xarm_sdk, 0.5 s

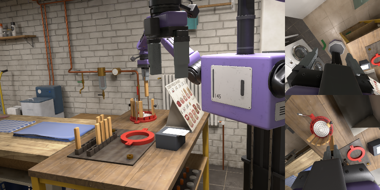R 83 -756 287, 1 1 -100, -28 96 1, 11. L 536 210 436, 0 0 -100, 0 -100 0, 94. Base. Camera 849 698 494, -44 -88 -19, -89 46 -6
right.set_servo_cartesian([83.5, -755.8, 287.0, 179.4, 0.6, -163.6])
right.set_gripper_position(98)
left.set_servo_cartesian([535.9, 210.3, 436.5, 180.0, 0.0, 0.0])
left.set_gripper_position(850)
base.move(0.0, 0.0, 0.0)

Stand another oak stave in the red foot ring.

right.set_servo_cartesian([55.5, -766.3, 267.5, 179.8, 0.3, -165.0])
right.set_gripper_position(0)
left.set_servo_cartesian([536.3, 210.4, 436.3, 180.0, 0.0, 0.1])
